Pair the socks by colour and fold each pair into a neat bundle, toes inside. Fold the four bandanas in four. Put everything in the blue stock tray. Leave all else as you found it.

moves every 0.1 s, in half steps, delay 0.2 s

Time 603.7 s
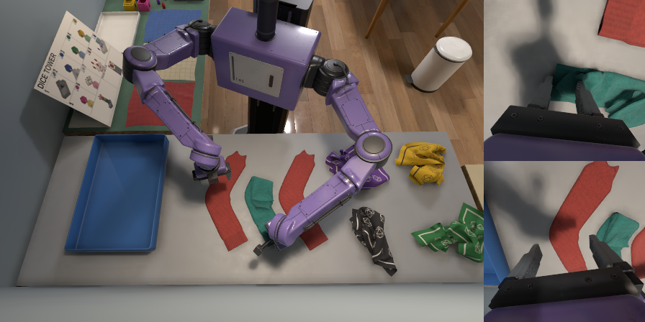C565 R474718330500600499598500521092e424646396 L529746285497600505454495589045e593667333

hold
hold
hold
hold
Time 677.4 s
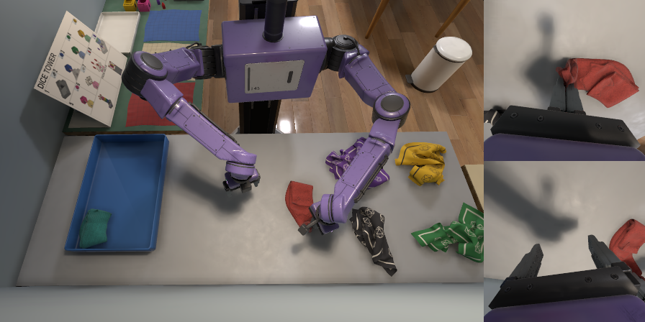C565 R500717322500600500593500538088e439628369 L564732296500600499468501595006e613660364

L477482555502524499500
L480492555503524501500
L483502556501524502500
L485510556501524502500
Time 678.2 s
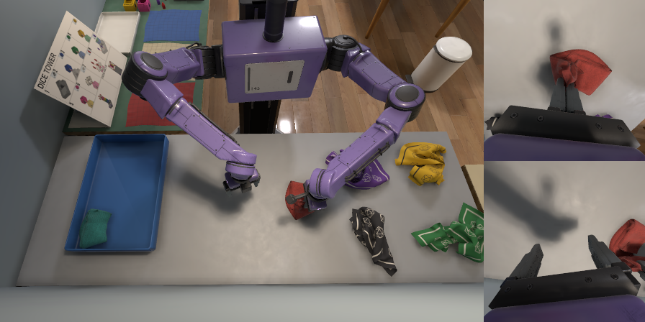C565 R500717322500600500593500538088e439628369 L558730313500600499494501600006e621657368

L500534542501512502500
L501536536500510500500
L499534527500506500500
L499530520500504500500
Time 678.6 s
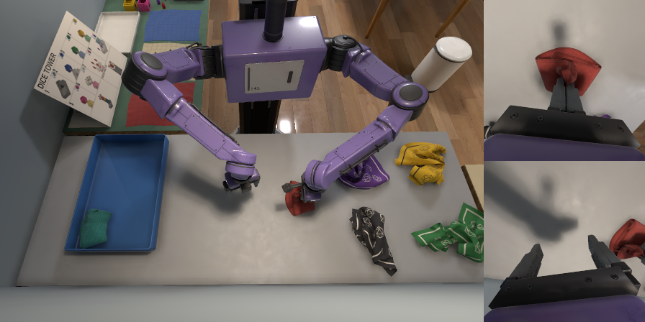C565 R500717322500600500593500538088e439628369 L558735321500600500502500600006e624659369

L499520513
hold
hold
hold
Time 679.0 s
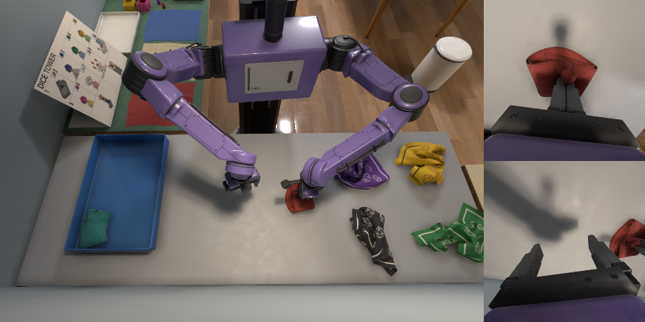C565 R500717322500600500593500538088e439628369 L558739324500600500505500600006e625660369

hold
L499500503500500500503
L500502507500500500512
L501504509
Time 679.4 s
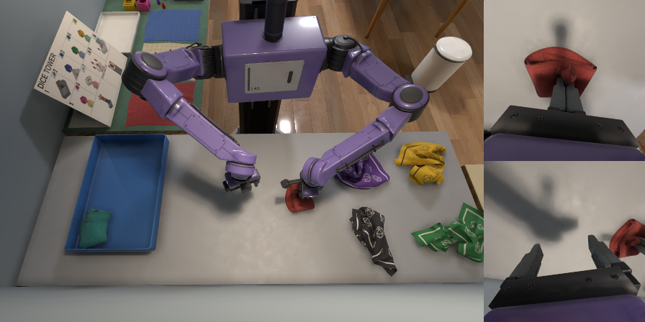C565 R500717322500600500593500538088e439628369 L558740325500600500505500600009e625660369

L501504509500502500510
L501504509
L500504510
hold
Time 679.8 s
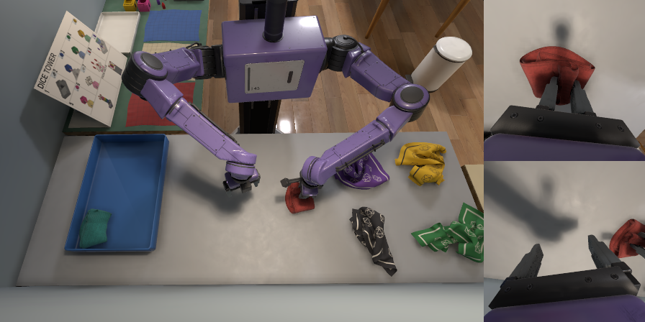C565 R500717322500600500593500538088e439628369 L558740326500600500505500600028e625661370

hold
hold
hold
L500502514
L502502530
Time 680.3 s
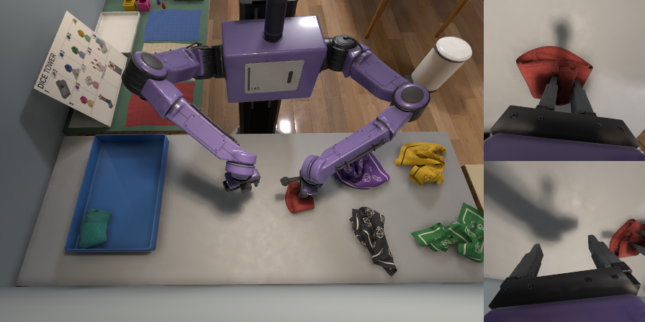C565 R500717322500600500593500538088e439628369 L558741327500600500505500600028e626661370

L503504549
L503502561500500500504
L506498561
L508488558502500499507
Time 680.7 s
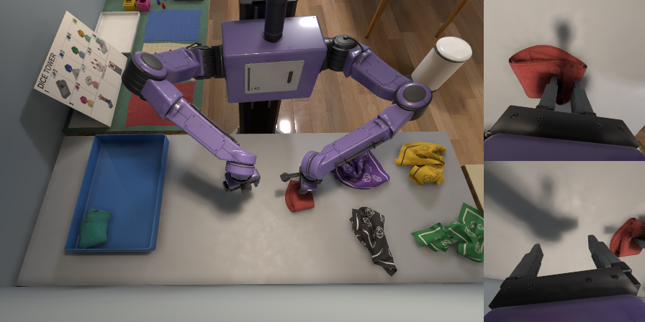C565 R500717322500600500593500538088e439628369 L558741333500600499505501600033e628660372

L519466548
L529446538502500499504
L539438531
L545442527500500500504
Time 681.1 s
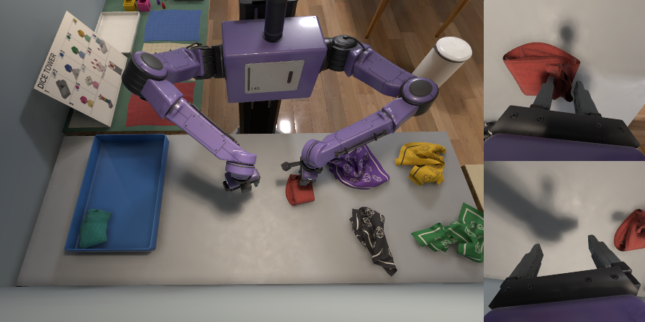C565 R500717322500600500593500538088e439628369 L560737341500600500505500600044e633658376

L549448525
L552452522500500500504
L554454521
L558456521502500499503
